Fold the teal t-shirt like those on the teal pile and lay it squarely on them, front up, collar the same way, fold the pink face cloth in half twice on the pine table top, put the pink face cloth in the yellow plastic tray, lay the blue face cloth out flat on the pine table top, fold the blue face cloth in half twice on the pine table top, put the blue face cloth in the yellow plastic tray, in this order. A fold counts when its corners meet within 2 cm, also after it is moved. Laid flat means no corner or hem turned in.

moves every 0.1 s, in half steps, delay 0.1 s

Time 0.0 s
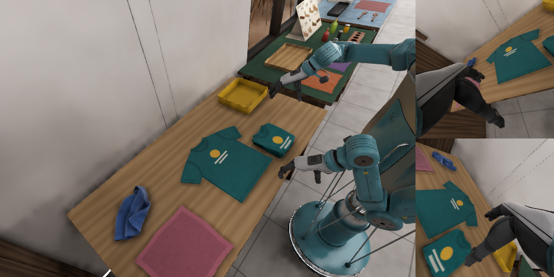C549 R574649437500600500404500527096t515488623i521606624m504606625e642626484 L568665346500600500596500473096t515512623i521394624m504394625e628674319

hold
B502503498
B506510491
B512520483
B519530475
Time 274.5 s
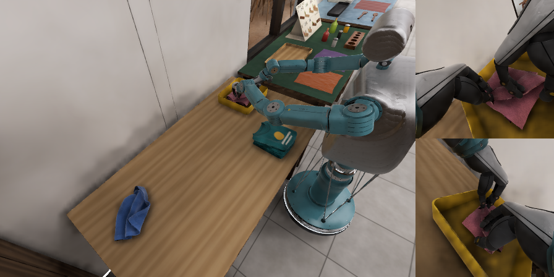C549 R555718530496598480405503532025t515527624i521566625m504567625e653672535 L532714530504597525552519417000t516463626i523448626m504450626e565665429

R504516492 Le496494498
R498520501499500498500 L498498501501500502500
R494516505
R492510506
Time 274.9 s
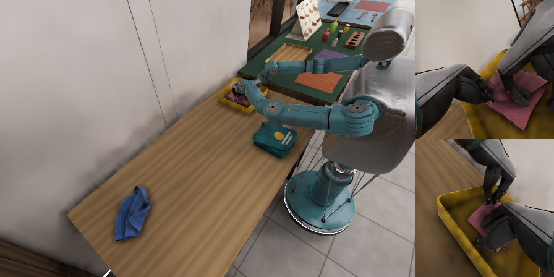C549 R555722529500597477405507532025t515527624i521566625m504567625e651673534 L532713530502596526551521417000t516463626i523448626m504450626e565665429

R492506506
R492506506
R492506506504502505500 L498502501501500502500
R494504505507502509500m500501501 L497500502502500503500
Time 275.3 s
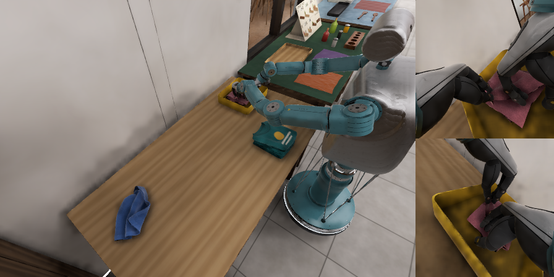C549 R553723530499597477405507532024t515527624i521566625m504566625e650673532 L532713530502596526551522417000t516463626i523448626m504450626e565665429

R494504505510502513500 L495500504504500505500
R494502505510502513500 L494500505504498505500
R495504504510500513500 L494500505504498505500
R495504504510500513500 L496498505504500505500
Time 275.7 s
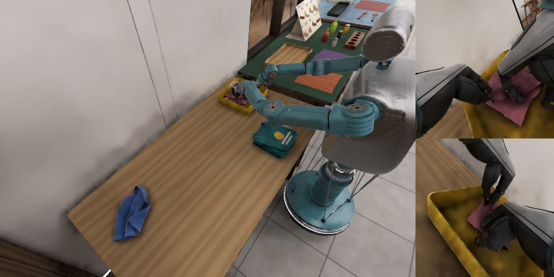C549 R552723531490598484406496533025t515527624i521566625m504567625e652675533 L530713531499596529551525418000t516463626i523448626m504450626e565665429

R498504501511502514500e518510507
R500504500513502517500
R502504499512502519500
R503504498512502519500
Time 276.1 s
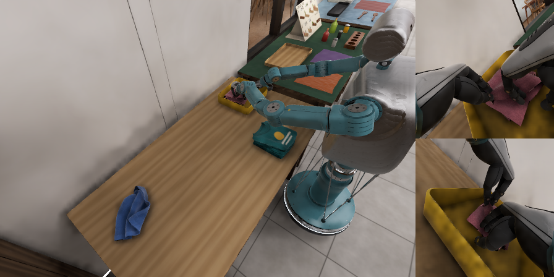C549 R551724532479597493407482533025t515527624i521566625m504567625e656678534 L530713532497595530551527418000t516463626i523448626m504450626e565666429

R502504499509502511500
hold
hold
hold
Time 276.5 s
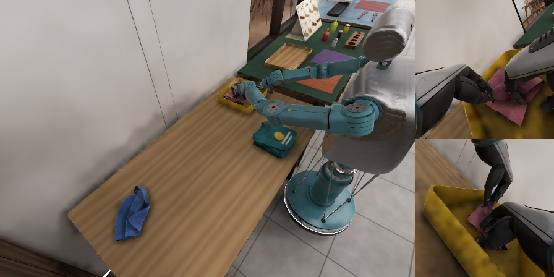C549 R551725532472596498409475533025t515527624i521566625m504567626e659681534 L530713532497595530551527418000t516463626i523448626m504450626e565666429

R497494500506500501500
R496490501510502503500
R492492503509502505500
R492500506506500505500
